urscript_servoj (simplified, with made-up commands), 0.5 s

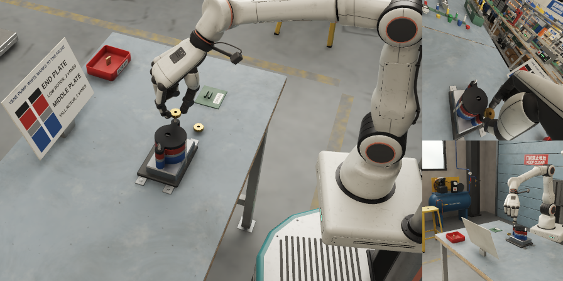R joints 14 2 105 18 58 -76, 610 -28 150, 0 0 -100, 87 49 0, 11, tips 22 44 176, 22 90 177, 9 64 89, -14 60 80, -31 60 72. Torso joints 403. Base. Camera 479 975 1097, 2 -69 -72, -100 -7 4
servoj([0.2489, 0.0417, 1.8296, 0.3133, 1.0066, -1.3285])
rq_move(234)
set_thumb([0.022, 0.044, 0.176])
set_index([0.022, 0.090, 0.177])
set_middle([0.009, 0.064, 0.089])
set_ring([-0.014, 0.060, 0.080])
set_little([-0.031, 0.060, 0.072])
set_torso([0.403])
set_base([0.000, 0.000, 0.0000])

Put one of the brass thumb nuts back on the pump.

servoj([0.2489, 0.0482, 1.8533, 0.3370, 0.9773, -1.3412])
rq_move(255)
set_thumb([0.022, 0.054, 0.174])
set_index([0.024, 0.079, 0.174])
set_middle([0.009, 0.064, 0.090])
set_little([-0.030, 0.059, 0.073])
set_base([0.000, 0.000, 0.0003])
